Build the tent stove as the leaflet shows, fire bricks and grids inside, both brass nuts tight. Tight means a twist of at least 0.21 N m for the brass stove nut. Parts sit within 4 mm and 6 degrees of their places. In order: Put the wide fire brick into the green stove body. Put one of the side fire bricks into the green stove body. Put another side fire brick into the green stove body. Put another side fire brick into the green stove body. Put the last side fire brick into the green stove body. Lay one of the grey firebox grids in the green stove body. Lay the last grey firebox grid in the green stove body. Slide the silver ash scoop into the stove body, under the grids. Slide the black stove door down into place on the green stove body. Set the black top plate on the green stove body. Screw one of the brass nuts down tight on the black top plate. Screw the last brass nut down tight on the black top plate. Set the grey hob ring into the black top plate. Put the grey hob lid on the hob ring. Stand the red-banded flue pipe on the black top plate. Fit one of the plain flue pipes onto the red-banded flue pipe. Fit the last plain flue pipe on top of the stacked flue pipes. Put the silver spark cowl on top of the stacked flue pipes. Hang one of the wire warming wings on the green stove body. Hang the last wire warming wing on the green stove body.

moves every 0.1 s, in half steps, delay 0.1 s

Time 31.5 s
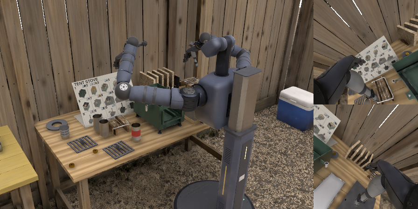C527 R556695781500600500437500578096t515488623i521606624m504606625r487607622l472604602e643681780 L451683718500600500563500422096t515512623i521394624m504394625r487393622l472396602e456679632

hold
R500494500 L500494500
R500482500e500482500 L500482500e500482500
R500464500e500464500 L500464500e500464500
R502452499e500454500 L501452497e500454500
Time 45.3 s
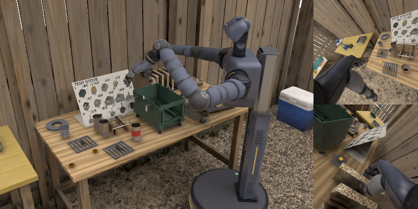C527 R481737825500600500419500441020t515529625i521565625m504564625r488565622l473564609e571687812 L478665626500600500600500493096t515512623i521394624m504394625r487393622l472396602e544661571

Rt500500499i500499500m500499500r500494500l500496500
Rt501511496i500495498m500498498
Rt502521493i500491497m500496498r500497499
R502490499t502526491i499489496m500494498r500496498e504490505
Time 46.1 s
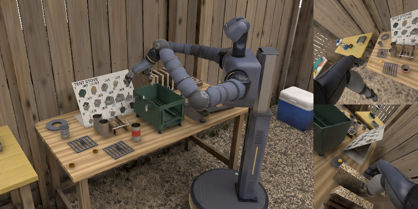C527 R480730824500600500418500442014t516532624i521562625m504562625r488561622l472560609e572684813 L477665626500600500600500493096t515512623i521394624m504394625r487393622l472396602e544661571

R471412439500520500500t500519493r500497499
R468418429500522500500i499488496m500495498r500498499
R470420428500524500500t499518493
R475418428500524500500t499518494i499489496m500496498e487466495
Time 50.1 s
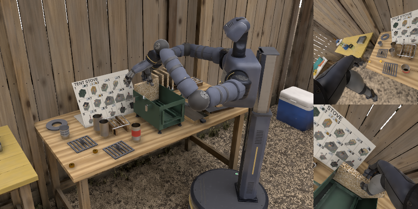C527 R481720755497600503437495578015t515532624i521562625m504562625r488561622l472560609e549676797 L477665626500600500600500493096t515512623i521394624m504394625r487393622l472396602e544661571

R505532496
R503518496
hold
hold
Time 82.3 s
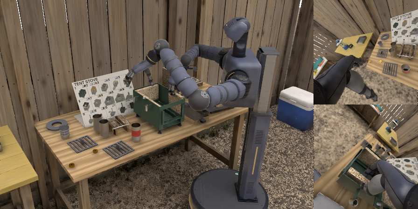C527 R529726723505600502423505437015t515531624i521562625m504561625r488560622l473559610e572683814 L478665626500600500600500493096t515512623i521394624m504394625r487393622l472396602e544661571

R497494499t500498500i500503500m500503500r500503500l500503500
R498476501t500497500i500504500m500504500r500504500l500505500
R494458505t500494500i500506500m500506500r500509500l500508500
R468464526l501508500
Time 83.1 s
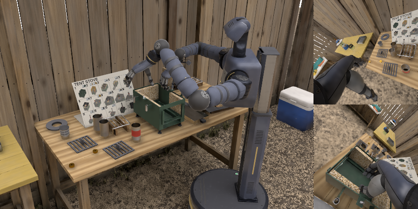C527 R517718732504600502422504437030t515524624i521569625m504569625r488570622l473571610e574680815 L478665625500600500600500493096t515512623i521394624m504394625r487393622l472396602e544661571

R425502580
R433504587501502502500e512496506
R438504594e515492508
R444502597499502503500
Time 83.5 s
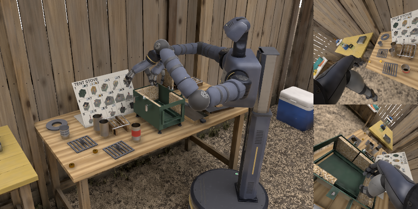C527 R500719749504600501422504438030t515524624i521569625m504569625r488570622l473572610e576680816 L478665625500600500600500493096t515512623i521394624m504394625r487393622l472396602e544661571

R449502597
R459506601501502502500
R472508604
R485508609501502502500
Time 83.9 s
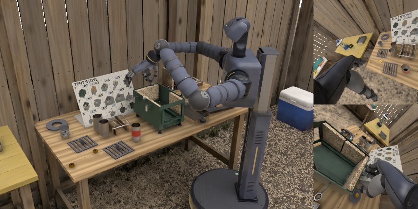C527 R489720770503600500421503439030t515524624i521569625m504569625r488570622l473572610e577680817 L478665626500600500600500493096t515512623i521394624m504394625r487393622l472396602e544661571

R495510611
R504510611
R512510609501502502500
R520510608e527490510
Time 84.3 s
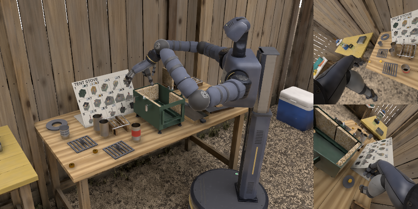C527 R487722794503600500421502439030t515524624i521569625m504569625r488570622l473572610e581680818 L478665626500600500600500493096t515512623i521394624m504394625r487393622l472396602e544661571

R530510605
R538510604499500503500
R545512600
R553510597500502500500
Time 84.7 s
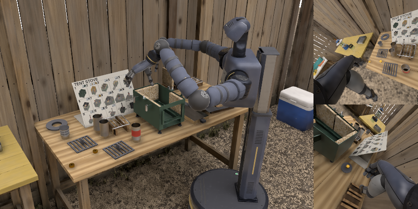C527 R493724817501600500420501440030t515524624i521569625m504569625r488570622l473572610e587679820 L478665625500600500600500493096t515512623i521394624m504394625r487393622l472396602e544661571

R559510592
R567510586500502500500
R574510582
R572510577501502502500
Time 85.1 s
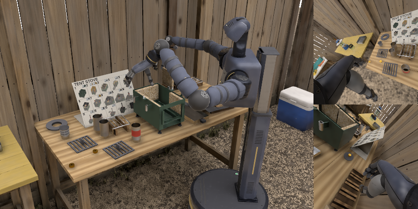C527 R505727837501600499419500441030t515524624i521569625m504569625r488570622l473572610e593678822 L478665626500600500600500493096t515512623i521394624m504394625r487393622l472396602e544661571

R564510569
R549508552
R534504535
R518502518
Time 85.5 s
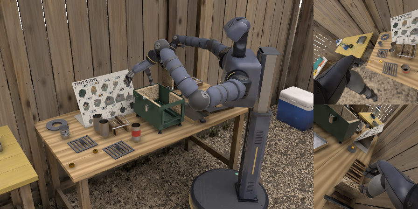C527 R519729852499600500419499442030t515524624i521569625m504569625r488570622l473572610e599677823 L478665626500600500600500493096t515512623i521394624m504394625r487393622l472396602e544661571

hold
hold
R499500498
R499502498
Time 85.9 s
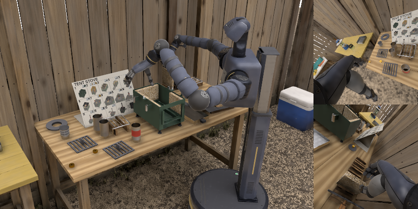C527 R521729855500600500419500442030t515524624i521569625m504569625r488570622l473572610e599677823 L478665626500600500600500493096t515512623i521394624m504394625r487393622l472396602e544661571

R502518499500502500500
R502534499
R502538499
R499534498
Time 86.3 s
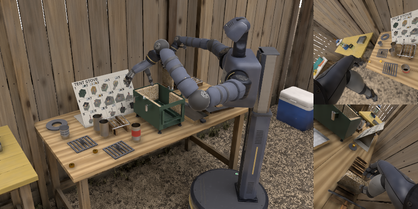C527 R521733854500600500418500442030t515524624i521569625m504569625r488570622l473572610e600678823 L478665625500600500600500493096t515512623i521394624m504394625r487393622l472396602e544661571

R499520498
R500506500
hold
hold
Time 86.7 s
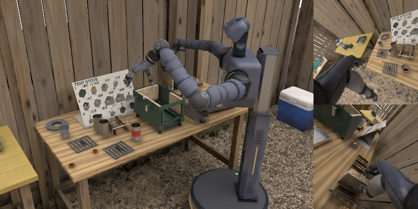C527 R521737854500600500418500442030t515524624i521569625m504569625r488570622l473572610e599679823 L478665626500600500600500493096t515512623i521394624m504394625r487393622l472396602e544661571

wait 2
Rt500508500i500492500m500493500r500494500l500495500
Rt500503500i500498500m500500501
Rt501515496i500493498m500497499r500494500l500494500
Rt500503500i500495500m500496500r500494500l500494500
Ri500497500m500496500
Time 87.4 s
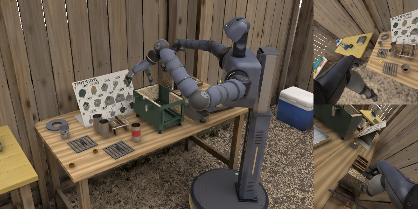C527 R521737854500600500418500442020t515530623i521565625m504567625r488565622l472567610e599679823 L478665626500600500600500493096t515512623i521394624m504394625r487393622l472396602e544661571

Rt500494502i500503501m500497501r500499499
Rt500506499i500497499r500498499l500497500
Rt502520493i500489496m500496498r500496499
Rt504533486i499480493m500492496r500496499l500497500
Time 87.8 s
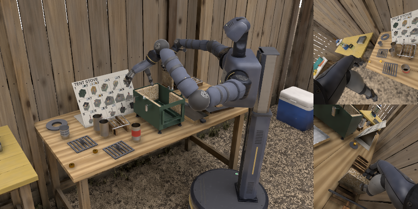C527 R521737854500600500418500442019t515529624i521564625m504562625r487562622l472562610e599679823 L478665626500600500600500493096t515512623i521394624m504394625r487393622l472396602e544661571

Rt503532486m500491496r501495498
R500490500t503529488r501494498
R500472500t503528488i500483494m501492497r501495498
R493450490t503526489i500485494m501493497
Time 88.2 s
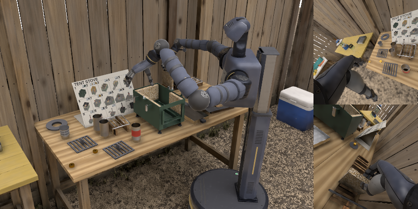C527 R521736854500600500419500442014t515532624i520561625m504561625r488561622l472559610e599679823 L478665626500600500600500493096t515512623i521394624m504394625r487393622l472396602e544661571

R486434471t502523491i500487496m500494498r500496499
R475432448t502521493i500488496m500495498
R465438430500500500500t500519494r500497499
R458446420t500517494i500488496
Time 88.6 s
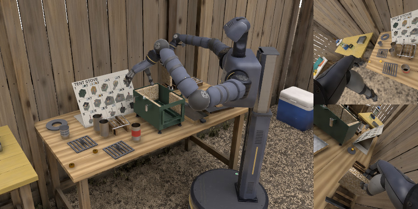C527 R517723847500600500418500442014t516532624i521562625m504562625r487560622l472559610e602676823 L478665626500600500600500493096t515512623i521394624m504394625r487393622l472396602e544661571

R459446418500498500500t500516494m500496498
R464446415t499515495i499490497e494492501
R468446413e487490502
R470446413t499517495i500489497e484494499
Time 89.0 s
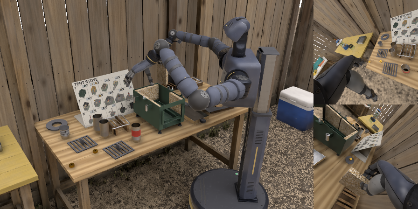C527 R509712829500600500419500441015t516532624i521562625m504561625r487560621l472559610e601674823 L477665626500600500600500493096t515512623i521394624m504394625r487393622l472396602e544661571

R473444411500498500500i500489496e479496499
R478444411
R482444411498498501500
R487442411
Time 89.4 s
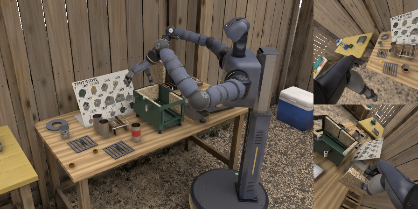C527 R503701809500600500420501441015t516531624i521561625m504561625r487560621l472559610e597673823 L477665626500600500600500493096t515512623i521394624m504394625r487393622l472396602e544661571

R491442411
R493442410500498500500
R493444410
R498452406t499516494i500491497m501497499r500498499
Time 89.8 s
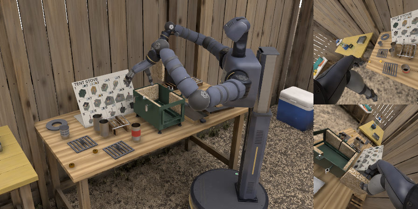C527 R501689790500600500420500440015t516531624i521561625m504561625r487560621l472559610e591673821 L478665626500600500600500493096t515512623i521394624m504394625r487393622l472396602e544661571

R507466402500498500500e467490491
R514482398e472492493
R520496398498498501500t500518494i499490497e475496490
R524504402t500519493i499489496r501497499e478498491
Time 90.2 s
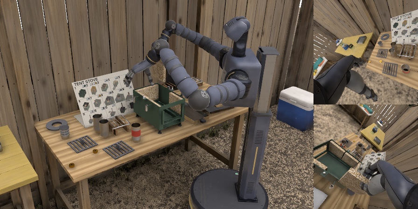C527 R503683769500600500421500439015t515531624i521561625m505562625r487561621l472559610e583671819 L478665626500600500600500493096t515512623i521394624m504394625r487393622l472396602e544661571

R527506412t500521493i499487496m500495498e479498492
R524508429500498500500l500499500e480498492
R517510452
R510508473
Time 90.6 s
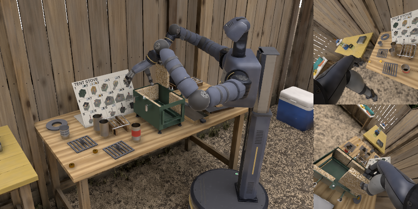C527 R508685751500600500422500438015t516532624i521562625m504561625r488561621l472558610e579671818 L478665625500600500600500493096t515512623i521394624m504394625r487393622l472396602e544661571

Rt500519494i500488496
Rt500518494m500496499
Rt499517495r500498499
Rt499516495i499489497
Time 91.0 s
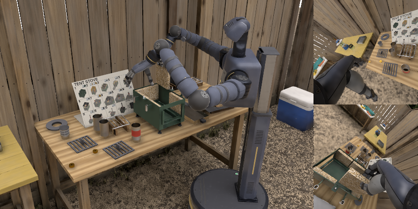C527 R509686749500600500422500438015t516532624i521561625m504562625r488561621l472558610e578671817 L477665626500600500600500493096t515512623i521394624m504394625r487393622l472396602e544661571

R500506500499500498500t499515495i499490497
R501520502497500499500t500515495i500491497m500497499
R502536504496500497500t500514496
R503550505496500497500t500513496i500492497r500498500
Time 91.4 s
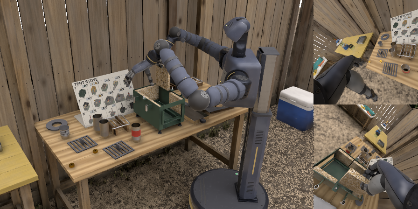C527 R509689750501600499422500438015t515531624i521561626m504562625r488561621l472558610e578672818 L477665625500600500600500493096t515512623i521394624m504394625r487393622l472396602e544661571

R501562506497500495500t500512496
R501572511497500493500m500498499
R501574511498500490500t500513496r500497499
R500566509498500492500t500515496m500497499
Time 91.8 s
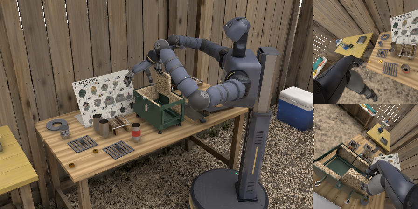C527 R509704751506600496422502438016t515531624i521561625m504562625r487561622l472558610e582676819 L478665626500600500600500493096t515512623i521394624m504394625r487393622l472396602e544661571

R500554504497500495500t500517495i499491497
R501546502i499490497
R500536500502500499500i500490497
R500526500t500516495
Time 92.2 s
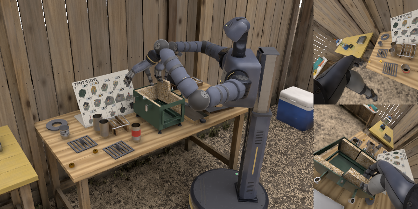C527 R509716752509599495422504438015t515531624i520561625m504562625r487560622l472558610e584679819 L477665626500600500600500493096t515512623i521394624m504394625r487393622l472396602e544661571

R500514500
R501506502t500514496i499491497
R499502503
R498500505
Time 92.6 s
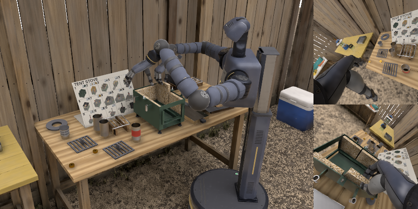C527 R509719753509599496422505438015t515531624i521561625m504561625r487560622l472558610e585680819 L477665626500600500600500493096t515512623i521394624m504394625r487393622l472396602e544661571

R498506501501500502500t500513496
R502516495504500505500
R505524487507500506500
R508530483507500506500i500492498m500498499
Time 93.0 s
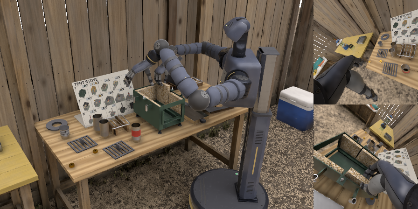C527 R509722752507600498422504438015t515531624i520561625m504561625r487560622l472558610e585681819 L478665626500600500600500493096t515512623i521394624m504394625r487393622l472396602e544661571

R507524486504498505500e500500500
R504510494502498504500
hold
hold
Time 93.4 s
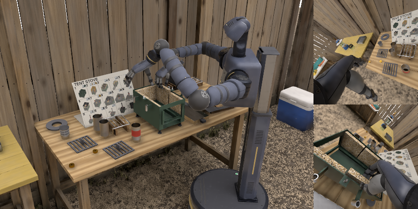C527 R510725750504600501422504438015t515531624i520561626m504562625r487560622l472558610e585681819 L478665626500600500600500493096t515512623i521394624m504394625r487393622l472396602e544661571

hold
R499502498t500506499i500496499m500499500r500499500
Rt499500500i500499500m500499500r500499500
R497500499t500499500i500502500m500502500r500502500l500502500
R497496499t500497500i500503500m500503500r500503500l500503500
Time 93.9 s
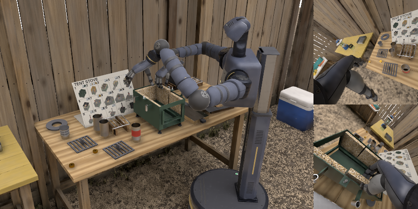C527 R510725750504600501422504438017t514530625i521562626m504562626r487561622l472558610e585681819 L478665625500600500600500493096t515512623i521394624m504394625r487393622l472396602e544661571

R499480498t500496500i500504500m500504500r500504500l500505500
R500460500t500495500i500507500m500506500r500507500l500510500
R500440500i500505500l500510500
R500430500l500508500
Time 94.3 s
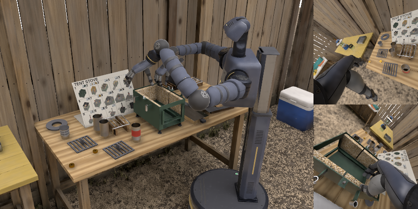C527 R509720750504600500422504438027t514525625i521568626m504568626r487567622l472566610e584680819 L478665626500600500600500493096t515512623i521394624m504394625r487393622l472396602e544661571

R500440500t501500500
R500458500i500499500
R500476500
hold
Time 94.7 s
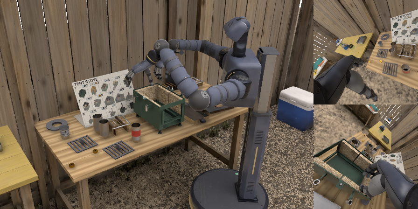C527 R509708750504600500422504438029t515525625i521569626m504569626r487569622l472572610e582677819 L478665625500600500600500493096t515512623i521394624m504394625r487393622l472396602e544661571

hold
hold
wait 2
R500502500
hold
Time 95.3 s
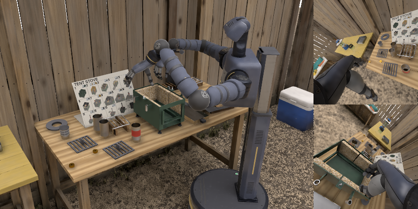C527 R509708750504600500422504438029t515525625i521569626m504569626r487569622l472572610e582677819 L478665626500600500600500493096t515512623i521394624m504394625r487393622l472396602e544661571

hold
hold
B500500503
B500500511
B500500524
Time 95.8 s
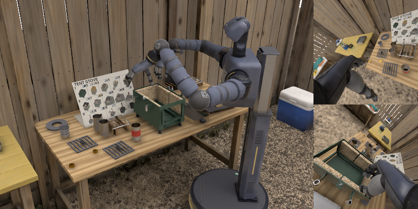C527 R509708750504600500422504437029t515525625i521568626m504569626r487569622l472572610e582677819 L478665625500600500600500493096t515512623i521394624m504394625r487393622l472396602e544661571

R500498496 L500500496 B500500537
R499498494 B500500548
L502500495 B500500557
R499500498 B500500565
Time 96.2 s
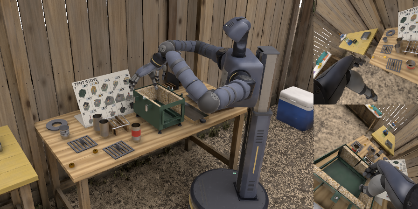C527 R503708738504600501429504430029t515525625i521568626m504569626r487569622l472572610e568677814 L484665611500600500600500503096t515512623i521394624m504394625r487393622l472396602e556661563

B500500571
L502500499 B500500575
B500500577
B500500577
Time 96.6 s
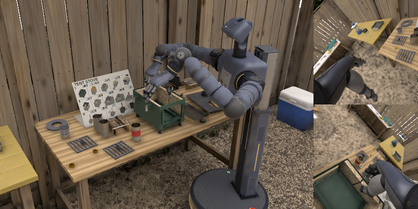C527 R494708711504600502445504417029t515525625i521568626m504569626r487569622l472572610e542677799 L503665583500600500597500524096t515512623i521394624m504394625r487393622l472396602e583661552

R502500499 B500500574
B500500570
B500500564
B500500556
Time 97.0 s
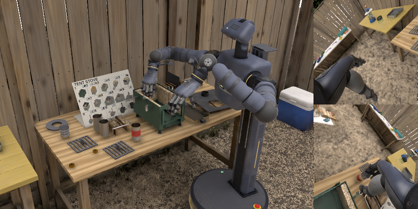C527 R492708682504600503465504406029t515525625i521568626m504569626r487569622l472572610e518677778 L528665559500600500589500545096t515512623i521394624m504394625r487393622l472396602e614661546

B500500546
R499500503 B500500535
L497498504 B500500523
B500500510
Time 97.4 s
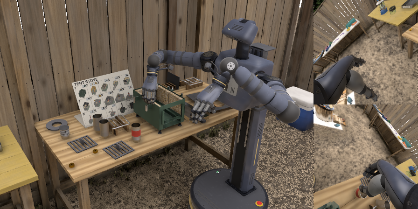C527 R493708662503600503479504402029t515525625i521568626m504569626r487569622l472572610e506677762 L548665546500600500582500557096t515512623i521394624m504394625r487393622l472396602e634661546

R498500505 L495500504 B507500502
B520500499
B535500499
B547500499
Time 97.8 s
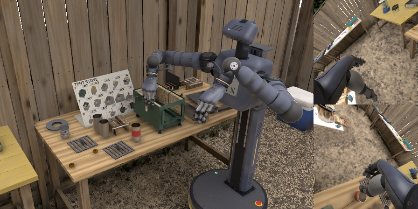C527 R492707660503600503481503402029t515525625i521568626m504569626r487569622l472572610e502677758 L548664544499600500581501559096t515512623i521394624m504394625r487393622l472396602e633661544

B554500500
L497502495 B555500500
R503498501 B549500500
B539500500
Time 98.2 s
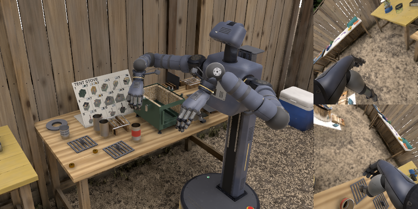C527 R473708645503600503480504402029t515525625i521568626m504569626r487569622l472572610e484677745 L528666530500600500581500559096t515512623i521394624m504394625r487393622l472396602e615661531

B524500500
B509500499
B500500494
L508494507 B499500486
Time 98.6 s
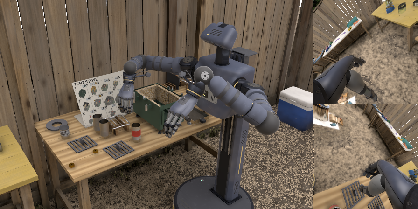C527 R463709638504600504480504402029t515525625i521568626m504569626r487569622l472572610e475677738 L518666523501600500581499559096t515512623i521394624m504394625r487393622l472396602e605661524

B500500476
B500500468
R494504501 L493504499 B500500459
R500500504500502500500 B500500452
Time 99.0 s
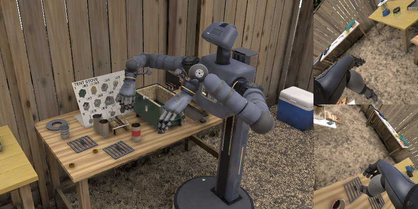C527 R463708647503600503474504403029t515525625i521568626m504569626r487569622l472572610e480677746 L511665528500600500584500554096t515512623i521394624m504394625r487393622l472396602e597661524

L503496505 B500500445
B500500439
L496500502 B500500433
B500500428
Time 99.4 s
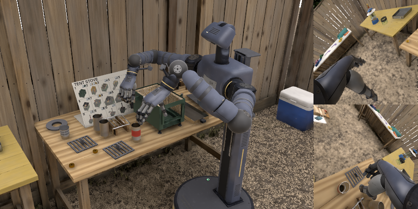C527 R462708669504600503458504409029t515525625i521568626m504569626r487569622l472572610e495677763 L490665544500600500592500539096t515512623i521394624m504394625r487393622l472396602e574661526

R501500502 B500500424
B500500421
B500500419
B500500417
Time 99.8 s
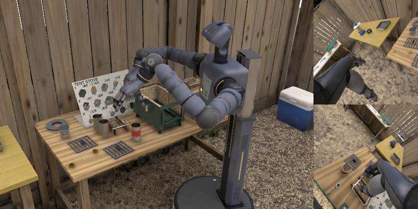C527 R467708699504600502439504421029t515525625i521568626m504569626r487569622l472572610e521677783 L466665571500600500598500518096t515512623i521394624m504394625r487393622l472396602e544661534

B500500417
B500500418
B500500421
B500500423
